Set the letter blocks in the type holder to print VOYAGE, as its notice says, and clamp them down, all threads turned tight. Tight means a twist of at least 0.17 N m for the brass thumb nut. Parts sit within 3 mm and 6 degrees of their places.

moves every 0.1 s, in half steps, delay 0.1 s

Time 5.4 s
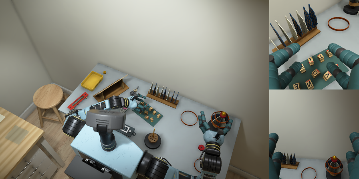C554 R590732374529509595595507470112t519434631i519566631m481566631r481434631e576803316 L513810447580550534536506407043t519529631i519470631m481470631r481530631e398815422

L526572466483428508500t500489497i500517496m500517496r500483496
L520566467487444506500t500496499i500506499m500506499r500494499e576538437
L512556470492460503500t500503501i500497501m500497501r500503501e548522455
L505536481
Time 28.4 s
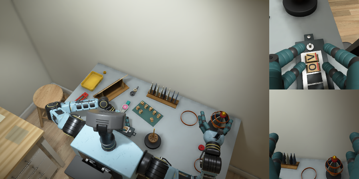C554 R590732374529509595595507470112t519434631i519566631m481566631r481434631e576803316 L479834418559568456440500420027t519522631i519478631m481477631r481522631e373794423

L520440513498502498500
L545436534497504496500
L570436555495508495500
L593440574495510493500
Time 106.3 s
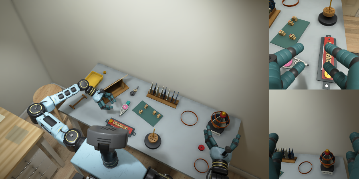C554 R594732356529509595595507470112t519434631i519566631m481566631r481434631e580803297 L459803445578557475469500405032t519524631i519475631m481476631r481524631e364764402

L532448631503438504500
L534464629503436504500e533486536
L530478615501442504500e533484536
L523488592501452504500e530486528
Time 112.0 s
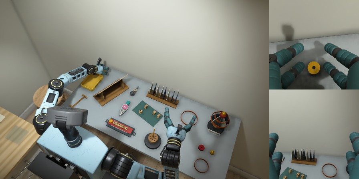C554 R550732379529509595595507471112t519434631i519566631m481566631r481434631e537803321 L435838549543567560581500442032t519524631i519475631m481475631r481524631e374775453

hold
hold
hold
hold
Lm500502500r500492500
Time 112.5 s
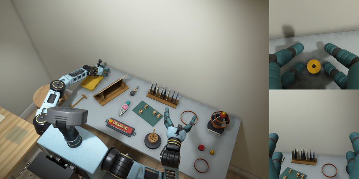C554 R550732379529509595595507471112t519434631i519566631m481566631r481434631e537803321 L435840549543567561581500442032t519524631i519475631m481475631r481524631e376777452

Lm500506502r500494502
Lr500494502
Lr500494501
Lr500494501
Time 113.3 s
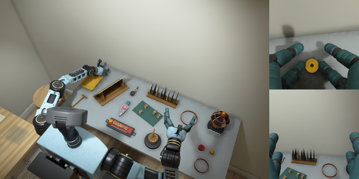C554 R550732379529509595595507471112t519434631i519566631m481566631r481434631e537803321 L435840549543567560581500442032t519524631i519475631m481477634r481515634e376777452

hold
L498480498m500505499r500495499
L499454496e483462506
L501414492502502500500e467436508
L504386481m500506500r500494499
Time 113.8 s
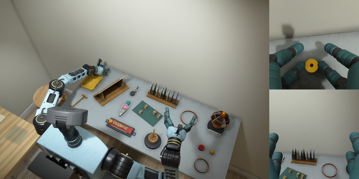C554 R550733380529509595595507471112t519434631i519566631m481566631r481434631e537803321 L435837549543567560581500442032t519524631i519475631m481477634r481514634e374775453

L507368465500506500500
L515362448500508500500
L525368426498514500500m500506500r500494499
L532380407500518500500e443434481
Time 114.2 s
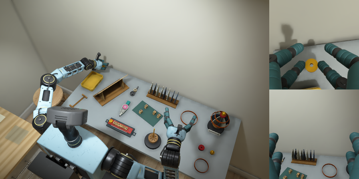C554 R550732379529509595595507471112t519434631i519566631m481566631r481434631e537803321 L437816544545567560580500440032t519524631i519475631m481477635r481514635e365761453

L538396390500524500500
L543412379500528500500
L548428371498530500500
L551438366498532500500
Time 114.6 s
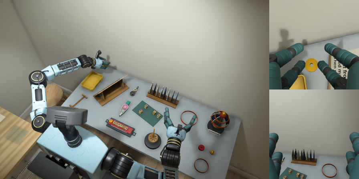C554 R550732379529509595595507471112t519434631i519566631m481566631r481434631e536803321 L443798527552566554572501430032t519524631i519475631m481476636r481514635e355751449

L552452362498534500500e476478485
L554460360498538500500e484480488
L556472356498538500500
L556480356498538500500
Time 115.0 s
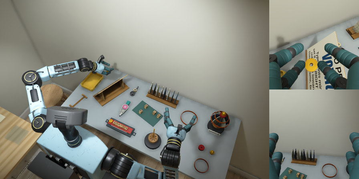C554 R550732379529509595595507471112t519434631i519566631m481566631r481434631e536803321 L453788503561567543557500418032t519524631i519475631m481476636r481514635e350747446

L556490356498538500500
L556498356500538500500e515492504
L558506355500538500500e523488507
L558514355500538500500e534488510
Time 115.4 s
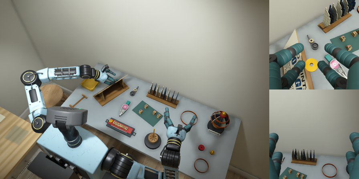C554 R550732379529509595595507471112t519434631i519566631m481566631r481434631e537803321 L463786478569567528538500407032t519524631i519475631m481476636r481514635e350746446

L558524355498536500500e542488513
L556532358498536500500
L556542361498534498500
L555550364498532498500
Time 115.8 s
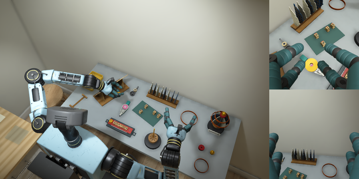C554 R550732379529509595595507471112t519434631i519566631m481566631r481434631e537803321 L473790453573567514518501402032t519524631i519475631m481476636r481514635e357743448

L553562368498528498500
L550574372500526500500e593524518
L545592383500522500500
L541604396500520500500
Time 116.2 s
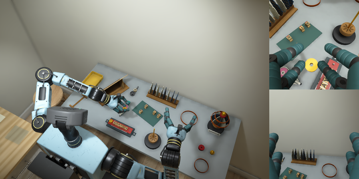C554 R550732379529509595595507471112t519434631i519566631m481566631r481434631e537803321 L483800430574567501501500400032t519524631i519475631m481476636r481514635e371746451

L531614417498514498500
L522616439500510498500e559598504
L511600462e536582499
L505578479
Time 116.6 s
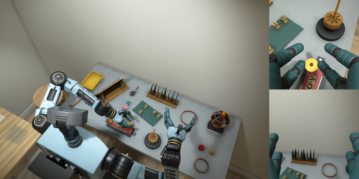C554 R550733379529509595595507471112t519434631i519566631m481566631r481434631e537803321 L489819415574567494491500400032t519524631i519475631m481476636r481514635e385760453

L501544490
L497520496
hold
hold
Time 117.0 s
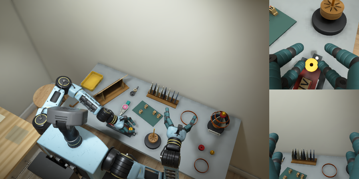C554 R550732379529509595595507471112t519434631i519566631m481566631r481434631e537803321 L490830412574567493490500400032t519524631i519475631m481476636r481514635e387768453

hold
hold
hold
hold
L498498500
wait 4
L494500499
L490502499
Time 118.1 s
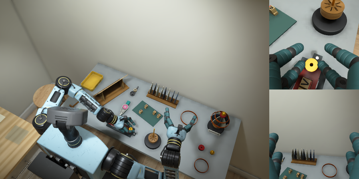C554 R550732379529509595595507471112t519434631i519566631m481566631r481434631e537803321 L490830413574567493490500400032t519524631i519475631m481476636r481514635e387768453

L488502500
L490502499
L492502499
hold
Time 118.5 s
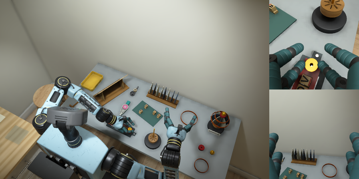C554 R550732379529509595595507471112t519434631i519566631m481566631r481434631e537803321 L489830413574567493490500400032t519524631i519475631m481476636r481514635e386768453

L496504501
L498506500
L498508500
L498510498
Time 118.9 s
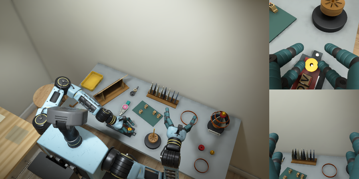C554 R550732379529509595595507471112t519434631i519566631m481566631r481434631e537803321 L489831413574567493490500400032t519524631i519475631m481476636r481514635e386769453

L496510499
L496508499
L498504498
L498502498
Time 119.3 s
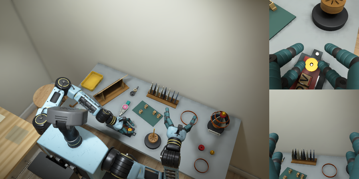C554 R550732379529509595595507471112t519434631i519566631m481566631r481434631e537803321 L489833413574567493490500400032t519524631i519475631m481477636r481514635e386771453

hold
hold
L496500499500516500500
L496502499500532500500e512442502
L496500501498544500500
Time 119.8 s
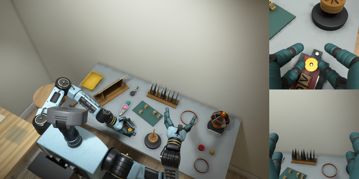C554 R550732379529509595595507471112t519434631i519566631m481566631r481434631e537803321 L489833412574567491488500401032t519524631i519475631m481476636r481514635e386770453

L496500499498546500500
L498498500498546500500
L498498502500544498500
L499496504502544498500
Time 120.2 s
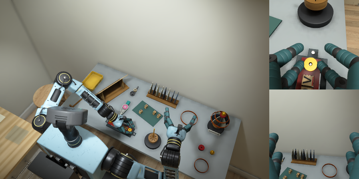C554 R550732379529509595595507471112t519434631i519566631m481566631r481434631e537803321 L488834412569567471462500408032t519524631i519475631m481475636r481512635e392753451

L499496504502544500500r500495499
L498496502500546502500m500505500e570458448
L496498503500544502500r500492498e543492474
L494500501500530502500m500503501
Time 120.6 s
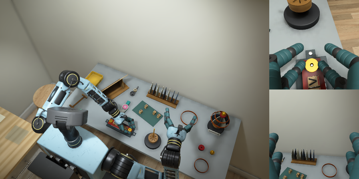C554 R550732379529509595595507471112t519434631i519566631m481566631r481434631e537803321 L488833412559566454439501421032t519524631i519475631m481477636r481514636e408737440

L494500501500516500500
hold
hold
hold
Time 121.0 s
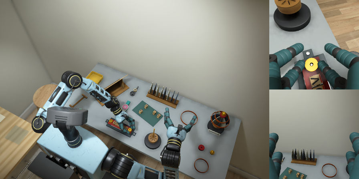C554 R550732379529509595595507471112t519434631i519566631m481566631r481434631e536803321 L488833412552567446428500430032t519524631i519475631m481476637r481514636e410737439

Lm500503500r500494498
Lm500501500r500498500
Lt500501500i500499500m500499500r500501500
Lt500504500i500496500m500497499r500503499
Lt500506500i500494500m500494499r500505499
Lt500504500m500490496r500513496
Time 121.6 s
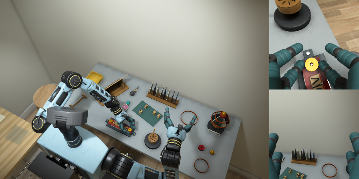C554 R550732379529509595595507471112t519434631i519566631m481566631r481434631e536803321 L488833412552567447428500430037t519527631i519474631m481475637r481516636e410737440

Lt500499500i500501500m500496495r500512496
Lt500495500i500505500m500501496r500507497
Lt500496500i500505500m500505497r500501498
L498500500498494498500m500505499
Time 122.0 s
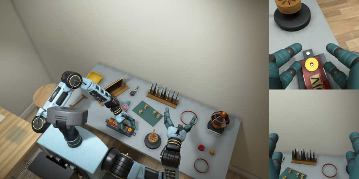C554 R550732379529509595595507471112t519434631i519566631m481566631r481434631e536803321 L488833412552567447428500430036t519526631i519474631m481471632r481527632e410737440

L498500500493484495500m500504499
L500500500491474489500r500499500
L500500502488466485500r500499500
L500500500488464485500
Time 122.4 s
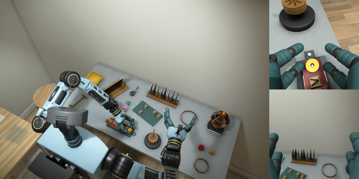C554 R550733379528509595595507471112t519434631i519566631m481566631r481434631e536803321 L488833412560563450436500423033t519525631i519475631m481475631r481525631e406740443

L498500500490464485500
L490500503492472489500
L477500511
L472500506
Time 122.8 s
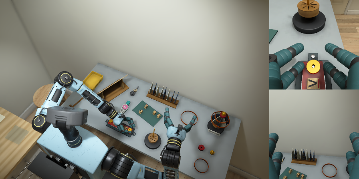C554 R550732379528509595595507471112t519434631i519566631m481566631r481434631e536803321 L488833413573555460452499412033t519525631i519476631m481475631r481525631e392754452

L478500487
L492498471
L504498469
L513498474
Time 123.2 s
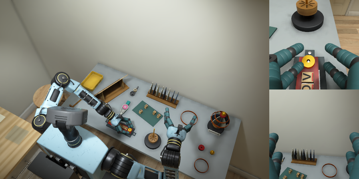C554 R550732379529509595595507471112t519434631i519566631m481566631r481434631e536803321 L485833412574555461453500412033t519525631i519476631m481472631r481525631e386758453

L519498475m500506500
L523500479m500509499
L524498485m500512499
L523500505m500513498
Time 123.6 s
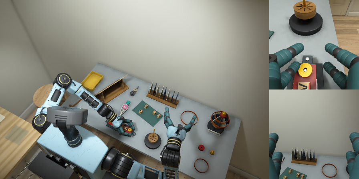C554 R550732379529509595595507471112t519434631i519566631m481566631r481434631e536803321 L489833409574554461453500412033t519525631i519476631m481468632r481525631e388760453

L523500535m500512498
L517500552m500509498
L504498546m500500499
L490498530m500496501
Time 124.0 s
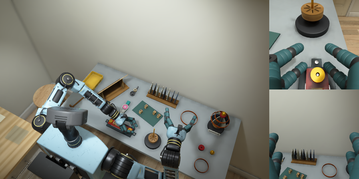C554 R550732379529509595595507471112t519434631i519566631m481566631r481434631e536803321 L493833414574554460453499412033t519525631i519476631m481481630r481525631e394756451

L478498519m500495501
L472500516m500496501r500493498
L470500514r500490498
L465500497502500500500r500488497
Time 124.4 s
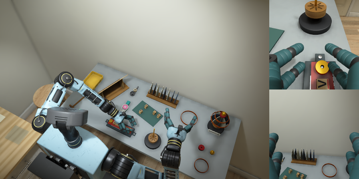C554 R550732379529509595595507471112t519434631i519566631m481566631r481434631e536803321 L490833417574554460453499412033t519525631i519476631m481476631r481533633e393754451

L461500463r500487497
L468500444r500488497
L485498449r500498500
L506498465r500503501
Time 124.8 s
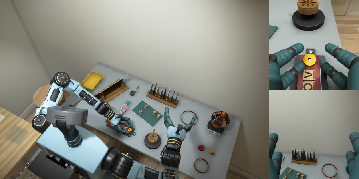C554 R550732379528509595595507471112t519434631i519566631m481566631r481434631e536803321 L485833412574554461454500411033t519525631i519476631m481474631r481520630e386757453

L521498473
L526498470m500508499
L526498464m500512499
L522498467m500516498
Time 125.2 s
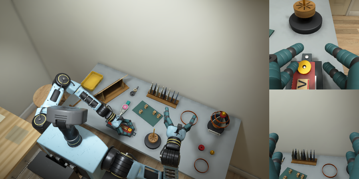C554 R550733380529509595595507471112t519434631i519566631m481566631r481434631e536803321 L488833409574555461454500411033t519525631i519476631m481464632r481523631e386761453

L521498475m500518498
L527502507m500517497
L540502555m500512497r500501500
L538500578m500501500
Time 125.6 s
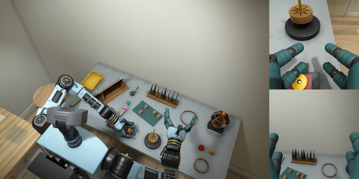C554 R550732379529509595595507471112t519434631i519566631m481566631r481434631e536803321 L492833406574554460453500412033t519525631i519476631m481481630r481524631e391763452

L519496570m500494501
L493498539
L474498516m500495501
L465500507r500498500
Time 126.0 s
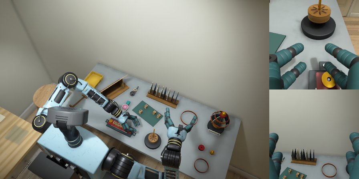C554 R551733379529509595595507471112t519434631i519566631m481566631r481434631e536803321 L496833417574554460453499412033t519525631i519476631m481478631r481527631e399753449

L461502509
L459506513m500499500r500496499
L462506517r500492499
L463506497r500488498
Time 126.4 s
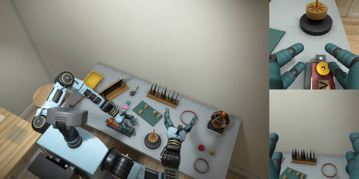C554 R550732379529509595595507471112t519434631i519566631m481566631r481434631e536803321 L490833417574554460454499411033t519525631i519476631m481476631r481534632e394753451

L462504459r500486498
L468500438r500487497
L485496446r500497499
L504496465r500502501
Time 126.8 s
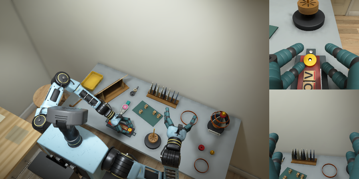C554 R550733379528509595595507471112t519434631i519566631m481566631r481434631e536803321 L485834412574554461454500411033t519525631i519476631m481474631r481520630e386757453

L519498473r500504501
L526498470m500508500
L526498464m500512499r500502500
L522500467m500516498
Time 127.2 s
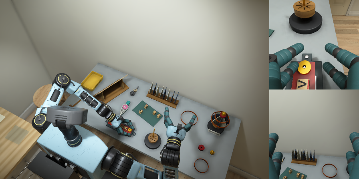C554 R550732380529509595595507471112t519434631i519566631m481566631r481434631e536803321 L488833409574555461454500411033t519525631i519476631m481464632r481523631e386761453

L519500475m500518498
L527502507m500517497
L539502553m500512497
L538500578m500503499e568424477
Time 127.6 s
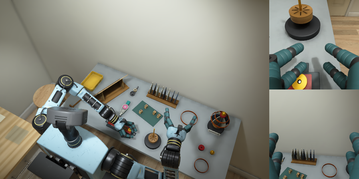C554 R550732379529509595595507471112t519434631i519566631m481566631r481434631e536803321 L492834406574554460453500412033t519525631i519476631m481481630r481524631e390764453

L519496570m500495501e540442483
L493498539m500492502e503476496
L474498516e482490504
L465500507e475498507
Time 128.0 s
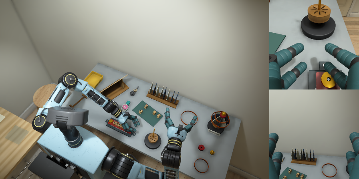C554 R551733379529509595595507471112t519434631i519566631m481566631r481434631e536803321 L496833416574554460453499412033t519525631i519476631m481478631r481526631e398753450

L461502511e473496508
L459506513r500496499e476492505
L462506517
L463508497r500489499
